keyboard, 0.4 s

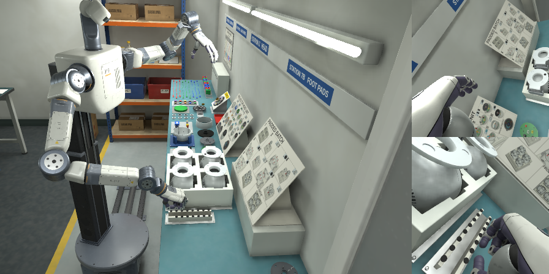R -93 853 948, 5 100 2, 96 -6 26, 5, tips 17 33 107, 18 61 108, 6 43 74, -10 40 66, -22 39 60. L -4 357 1565, 0 100 0, -81 0 59, 96, tips 15 21 118, 21 -114 119, 4 -115 121, -13 -115 117, -28 -113 96. Base. Camera 929, 2 47 88, 100 -4 0

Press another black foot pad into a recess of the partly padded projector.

R> f14
